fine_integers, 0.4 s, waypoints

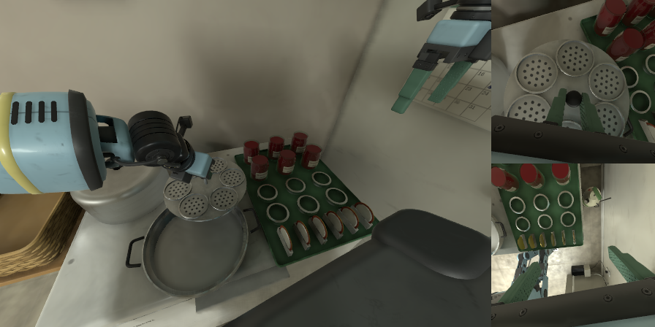R 337 -482 361, 0 0 -100, 0 -100 0, 110. L 529 -62 151, 36 -33 -87, -68 -73 0, 23. Base. Camera 177 -34 496, 67 -30 -68, -41 -91 0
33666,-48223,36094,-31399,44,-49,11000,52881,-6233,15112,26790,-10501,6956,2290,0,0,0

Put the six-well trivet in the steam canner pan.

33651,-48203,36116,-31411,44,-56,11000,42879,-702,14115,26789,-10509,6877,14,6,12,1
